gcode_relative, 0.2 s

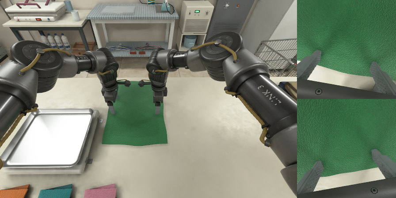R 618 -96 884, -1 0 -100, 99 -10 -1, 100. L 640 133 884, -1 0 -100, -100 9 1, 100. Base. Head -5 48. Camera 129 -7 1475, 67 -6 -74, -9 -100 0

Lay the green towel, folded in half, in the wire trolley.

T1 G91 G1 X0.0 Y1.0 Z-2.3 A-0.1 B-0.5 C0.0 S99.5
T2 G91 G1 X-1.0 Y0.1 Z-2.1 A-0.1 B-0.4 C-0.1 S100.1
